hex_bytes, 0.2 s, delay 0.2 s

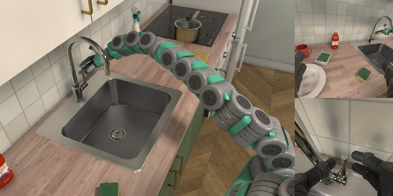R -315 704 1052, -84 54 3, 4 0 100, 26, tips 0 -22 145, 12 21 147, -12 21 146. L -122 501 151, -60 29 74, 76 -9 65, 126, tips 0 75 145, 12 -74 147, -12 -74 147. Camera 1754, 0 64 76, 100 0 0

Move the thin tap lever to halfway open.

800800800800800800E3C8008198008007E18008007E1800800800800800800800000800800800800800800800800800
